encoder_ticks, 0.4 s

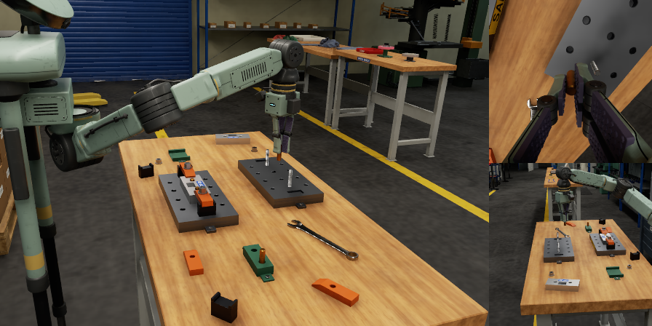R joints 61 117 -81 75 -66 105 -101, 747 -176 157, -1 0 -100, 86 51 -1, 9. Torso joints 595. Base. Camera 283 -1236 540, 30 88 -35, 95 -31 3
2738,3374,1126,2904,1298,3241,903,9,595,0,0,2048

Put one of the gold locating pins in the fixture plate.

2646,3328,1076,2924,1262,3175,985,0,595,0,0,2048
